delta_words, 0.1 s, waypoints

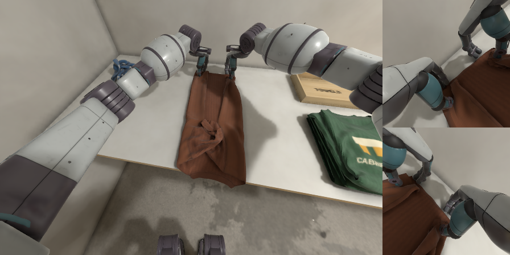R 233 468 729, 1 100 -7, -8 7 99, 40, tips 21 26 153, 30 88 154, 6 86 155. L 65 470 765, 1 100 2, -43 3 -90, 40, tips 21 -26 153, 30 -86 154, 6 -86 154. Base. Head 0 55. Camera 493, 0 82 58, 100 0 0

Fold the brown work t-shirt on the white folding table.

R left 1 down 6 near 2 tipaway 0 close 6t501503500i500496500m500495500 L left 1 down 4 tipaway 0 close 8t501496500i500505500m500505500 B500500500
